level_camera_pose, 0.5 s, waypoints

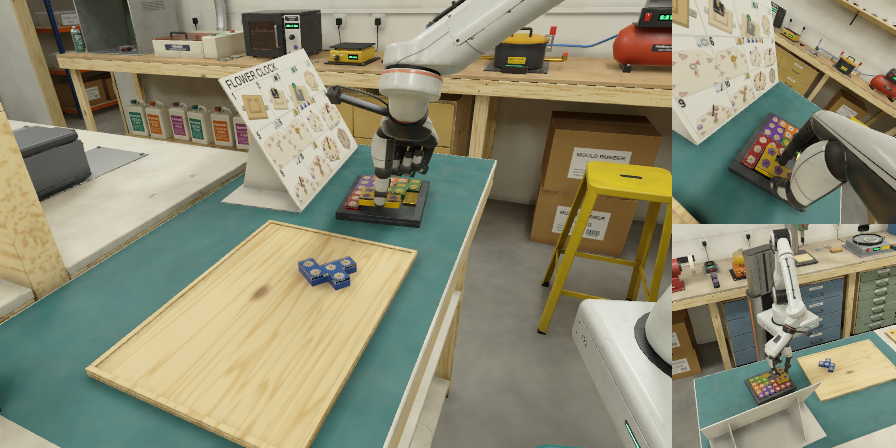R 80 371 797, -15 99 4, 26 0 97, 10, tips 21 43 176, 22 84 178, 10 64 89, -14 61 80, -31 60 72. Camera 424, -1 48 88, 100 3 0
R520593449485599504526500597010t500500500i500500500m500500500r500500500l500500500

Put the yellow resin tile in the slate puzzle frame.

R520595450485599504526500597000t502520494i503481493l501500500
